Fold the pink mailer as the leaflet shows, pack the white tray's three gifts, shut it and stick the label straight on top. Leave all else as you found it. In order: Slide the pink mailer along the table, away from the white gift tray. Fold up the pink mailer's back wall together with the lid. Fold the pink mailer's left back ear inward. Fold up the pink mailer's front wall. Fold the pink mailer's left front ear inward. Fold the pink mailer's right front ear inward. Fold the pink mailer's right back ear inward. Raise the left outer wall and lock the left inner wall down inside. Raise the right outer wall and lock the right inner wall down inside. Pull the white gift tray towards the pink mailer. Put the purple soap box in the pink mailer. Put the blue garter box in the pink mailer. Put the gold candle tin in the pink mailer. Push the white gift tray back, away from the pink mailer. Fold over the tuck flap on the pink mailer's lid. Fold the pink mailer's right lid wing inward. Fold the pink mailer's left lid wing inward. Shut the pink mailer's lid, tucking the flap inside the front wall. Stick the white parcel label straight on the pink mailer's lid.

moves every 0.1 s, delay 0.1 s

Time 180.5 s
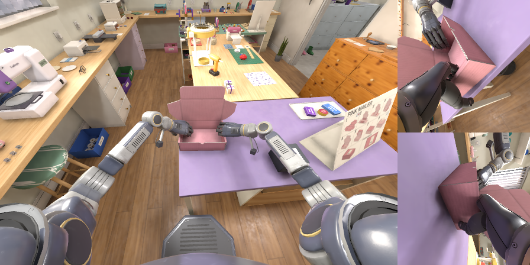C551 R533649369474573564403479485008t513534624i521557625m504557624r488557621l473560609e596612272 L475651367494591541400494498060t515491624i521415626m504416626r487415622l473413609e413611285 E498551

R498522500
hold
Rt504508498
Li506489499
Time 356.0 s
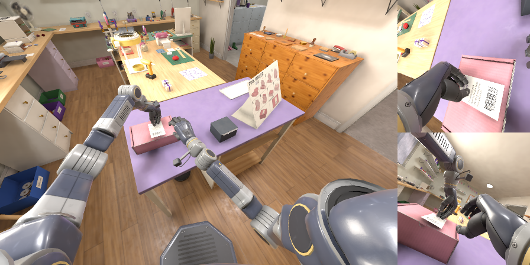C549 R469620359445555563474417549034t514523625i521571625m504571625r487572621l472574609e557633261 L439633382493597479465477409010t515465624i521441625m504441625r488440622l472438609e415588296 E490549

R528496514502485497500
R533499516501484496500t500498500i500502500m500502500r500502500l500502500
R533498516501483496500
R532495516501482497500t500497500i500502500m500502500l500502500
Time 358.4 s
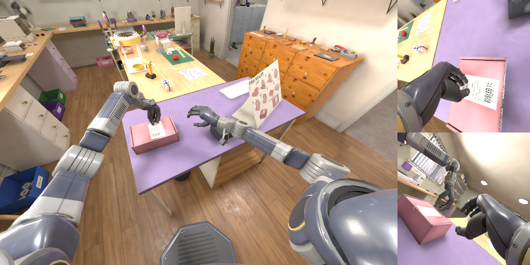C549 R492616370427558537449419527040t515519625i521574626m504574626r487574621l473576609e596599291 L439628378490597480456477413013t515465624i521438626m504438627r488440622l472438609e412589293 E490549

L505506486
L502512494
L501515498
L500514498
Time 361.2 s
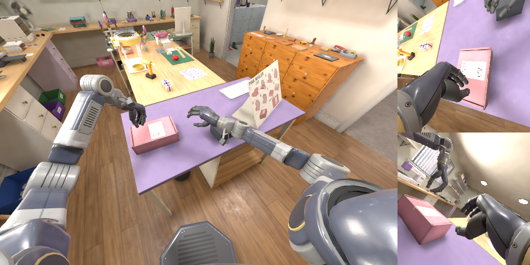C549 R492616370427558537449419527040t515519625i521574626m504574626r487574621l473576609e596599291 L427612360490597480456477413010t515465624i521441625m504441625r488440622l472438609e399590283 E490549

L500499499
hold
R500498499t500497500i500503500m500504500r501504500l500504500 L499499496t500504500i500496500m500496500r500496500l500496500
R501491495498499495500t500495500i500505500m500505500r501506500l500505500 L490495480504499498500t500509500i500491500m500491500r500491500l500491500
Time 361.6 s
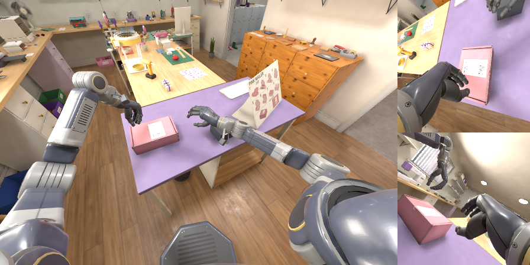C549 R492616370427558537449419527040t515519625i521574626m504574626r487574621l473576609e596599291 L425610360490597479455477413010t515465624i521441625m504441625r488440622l472438609e398589283 E490549

R503483491496498490500t500497500i500503500m500503500r500503500l500503500 L480491463507498497500t500503500i500497500m500497500r500497500l500497500
R503480488495498488500t500492500i500508500m500507500r500507500l500505500 L475488454509498496500t500509500i500491500m500491500r500492500l500492500e481522458
R503480488495498487500t500497500i500503500m500503500r500503500l500503500 L476488453509499496500t501503500i500497500m500497500r500497500l500497500e485521457
R503481489495498487500t500490500i500510500m500510500r500510500l500507500 L476489454508499496500t501511500i500489500m500489500r500489500l500489500e491521458
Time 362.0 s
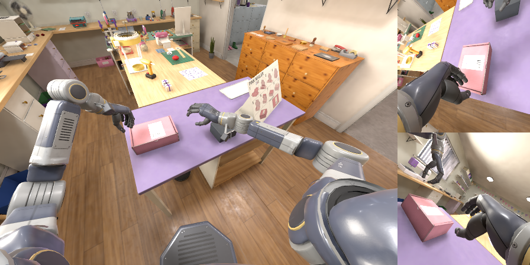C549 R493611367434568532439427530050t515514625i521579626m504580626r488580621l473582610e602583296 L418607347494599488457487411023t514472624i521434626m504434626r488434622l472432609e392597270 E490549

R504482490494499488500t500497500i500503500m500503500r500503500l500503500 L476490456508498496500t500502500i500498500m500498500r500498500l500498500e496521460
R504482490494499488500t500490500i500510500m500510500r500510500l500508498 L476490456508498496500t500509500i500491500m500491500r500491500l501492500e499520461
R503482490495498488500t500491500i500508500m500508500r500508500l500508497 L478490458508499496500t500515500i500486500m500486500r500486500l500486500
R502488493 L487493473t500521500i500479500m500480500r500483501l501483498
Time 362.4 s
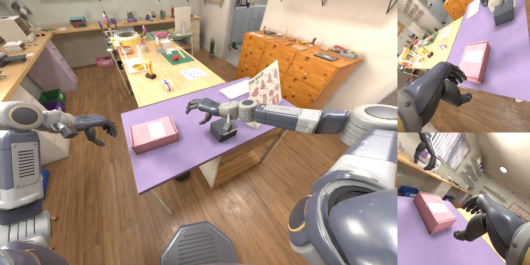C549 R495604363448582524426443534066t515507625i521588626m504588626r488588621l472589609e602554301 L407603328500600502459502409038t515479625i521426626m504426626r488426622l472424609e389606252 E490549

R501495497499500498500 Lr500485500
L501500500l500494498
hold
Lm500499500
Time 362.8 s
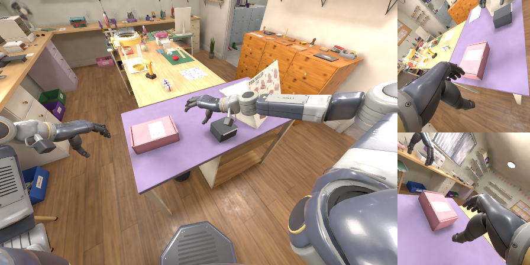C549 R496601361453586521422449536081t515499625i521594626m504594626r488595621l473594608e600544301 L404601322503600506459506409079t515500625i521406626m504407626r488406622l473408608e390609246 E490549

hold
R500499497 L499499498
hold
L500499499
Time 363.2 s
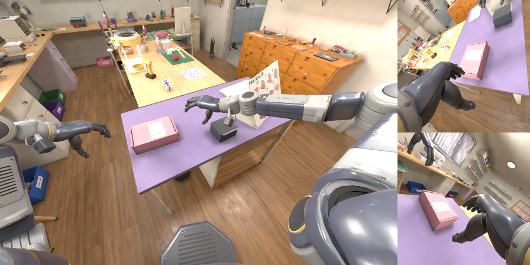C549 R496601361453586521422449535081t515499625i521594626m504594626r488595621l473594608e600544301 L404601322502600506459506409080t515501625i521405626m504406626r488405622l472405607e390609247 E490549

R501499499
hold
hold
hold
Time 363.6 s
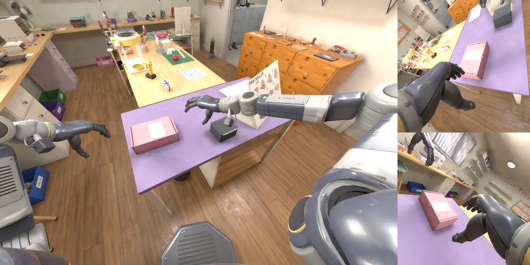C549 R496601361453586521422449535081t515499625i521594626m504594626r488595621l473594608e600544301 L403601322502600505459506409080t515501625i521405626m504406626r488405622l472405607e390609246 E490549

hold
hold
hold
hold
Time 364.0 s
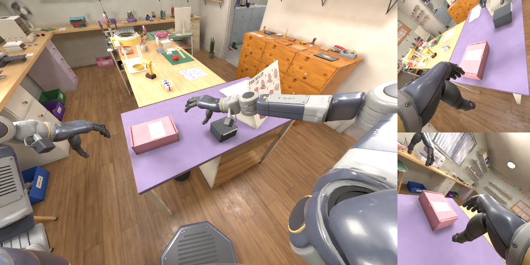C549 R496601361453586521422449535081t515499625i521594626m504594626r488595621l473594608e600544301 L403601322502600506459506409080t515501625i521405626m504406626r488405622l472405607e390609246 E490549

done
